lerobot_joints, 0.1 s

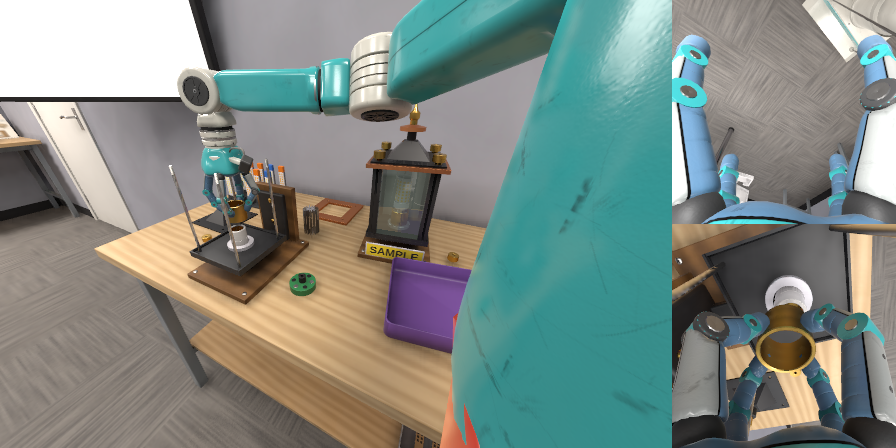R joints 62 44 -54 67 73 -90 -8, 565 -308 922, 0 0 -100, 79 62 0, 36, tips 0 -24 122, 26 0 123, 0 26 122, -24 0 122. L joints 86 100 -59 139 -61 93 -29, 272 331 1151, 1 1 -100, 0 -100 -1, 126, tips 0 73 123, 73 0 123, 0 -73 123, -73 0 123. Torso joints 501. Base. Head -54 29. Camera 129 -74 1122, 51 -71 -48, -81 -58 0
{"right_j1.pos": 61.7, "right_j2.pos": 44.3, "right_j3.pos": -53.7, "right_j4.pos": 67.3, "right_j5.pos": 72.7, "right_j6.pos": -89.6, "right_j7.pos": -7.5, "right_grip.pos": 29, "right_thumb_x.pos": 0.0, "right_thumb_y.pos": -24.1, "right_thumb_z.pos": 122.4, "right_index_x.pos": 26.0, "right_index_y.pos": 0.0, "right_index_z.pos": 122.6, "right_middle_x.pos": 0.0, "right_middle_y.pos": 25.7, "right_middle_z.pos": 122.4, "right_ring_x.pos": -23.9, "right_ring_y.pos": 0.0, "right_ring_z.pos": 122.2, "left_j1.pos": 86.4, "left_j2.pos": 100.4, "left_j3.pos": -59.2, "left_j4.pos": 139.1, "left_j5.pos": -61.4, "left_j6.pos": 92.8, "left_j7.pos": -29.3, "left_grip.pos": 100, "left_thumb_x.pos": 0.0, "left_thumb_y.pos": 72.7, "left_thumb_z.pos": 123.1, "left_index_x.pos": 72.8, "left_index_y.pos": 0.0, "left_index_z.pos": 123.1, "left_middle_x.pos": 0.0, "left_middle_y.pos": -72.8, "left_middle_z.pos": 123.1, "left_ring_x.pos": -72.8, "left_ring_y.pos": 0.0, "left_ring_z.pos": 123.1, "t1.pos": 501.2, "forward.pos": 0.0, "left.pos": 0.0, "turn_left.pos": 0.0, "pan.pos": -54.4, "tilt.pos": 28.7}

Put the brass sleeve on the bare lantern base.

{"right_j1.pos": 61.7, "right_j2.pos": 44.4, "right_j3.pos": -53.7, "right_j4.pos": 67.3, "right_j5.pos": 72.7, "right_j6.pos": -89.6, "right_j7.pos": -8.1, "right_grip.pos": 17, "right_thumb_x.pos": 0.0, "right_thumb_y.pos": -0.1, "right_thumb_z.pos": 109.4, "right_index_x.pos": -8.0, "right_index_y.pos": 1.0, "right_index_z.pos": 102.6, "right_middle_x.pos": 1.0, "right_middle_y.pos": -8.3, "right_middle_z.pos": 103.4, "right_ring_x.pos": 9.1, "right_ring_y.pos": 1.0, "right_ring_z.pos": 102.2, "left_j1.pos": 86.4, "left_j2.pos": 100.4, "left_j3.pos": -59.2, "left_j4.pos": 139.1, "left_j5.pos": -61.4, "left_j6.pos": 92.8, "left_j7.pos": -29.4, "left_grip.pos": 100, "left_thumb_x.pos": 0.0, "left_thumb_y.pos": 72.7, "left_thumb_z.pos": 123.1, "left_index_x.pos": 72.8, "left_index_y.pos": 0.0, "left_index_z.pos": 123.1, "left_middle_x.pos": 0.0, "left_middle_y.pos": -72.8, "left_middle_z.pos": 123.1, "left_ring_x.pos": -72.8, "left_ring_y.pos": 0.0, "left_ring_z.pos": 123.1, "t1.pos": 501.2, "forward.pos": -0.1, "left.pos": 0.0, "turn_left.pos": 0.0, "pan.pos": -54.3, "tilt.pos": 28.7}
